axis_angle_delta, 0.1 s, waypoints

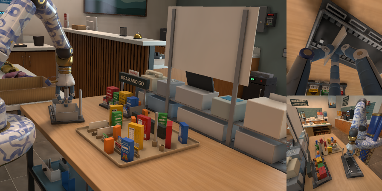R 436 241 79, 1 0 -100, 28 96 0, 0, tips 0 -9 146, 6 5 144, -4 5 146. Base. Camera -60 -1055 491, 57 78 -25, 81 -58 5

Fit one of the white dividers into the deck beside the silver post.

position: -0.1 0.1 -0.6; rotation: 0.96 0.02 -0.26 0.2; gripper: 2.7; thumb: 0.0 2.5 -1.6; index: -2.6 -1.7 -2.3; middle: 2.8 -1.8 -2.6
base: 0.1 0.0 0.0
